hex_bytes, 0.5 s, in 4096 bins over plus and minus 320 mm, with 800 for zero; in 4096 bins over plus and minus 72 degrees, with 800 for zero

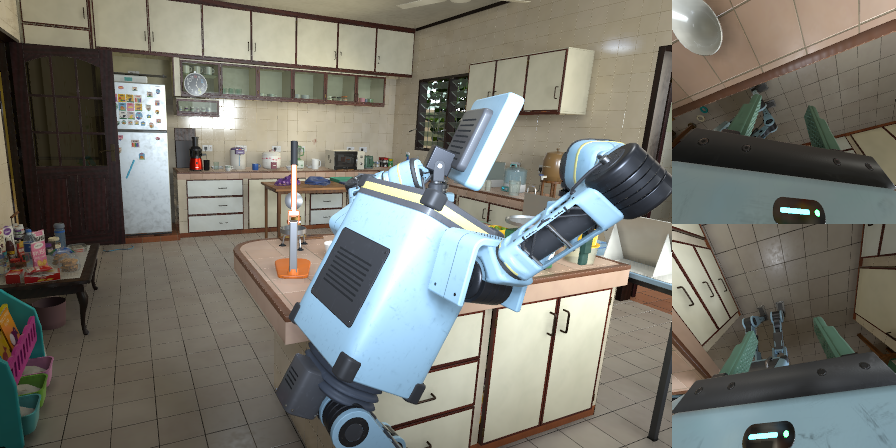R 558 281 1027, 0 100 1, 41 1 -91, 79. L 372 340 1587, -1 100 -1, 98 1 -17, 62. Base. Camera 603, 1 21 98, 100 -3 0

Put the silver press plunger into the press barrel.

800800800800800800482A897BB9148057FE601888800800800
